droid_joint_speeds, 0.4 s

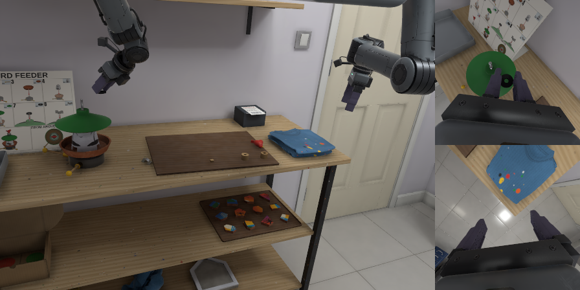R joints -27 -5 8 127 54 -99 57, 248 -309 232, 9 13 -99, 88 -48 2, 94. L joints 17 83 -65 108 -7 -57 -53, 396 568 265, 49 53 -69, 73 -68 0, 28. Torso joints 687. Base. Camera -780 553 576, 86 -30 -40, -30 -95 7

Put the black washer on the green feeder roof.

[0.00, 0.00, 0.00, 0.00, 0.00, 0.00, 0.00, 0.00, 0.00, -0.01, 0.08, -0.32, -0.23, 0.12, 0.32, 1.00, 0.000, 0.000, 0.000, 0.000]
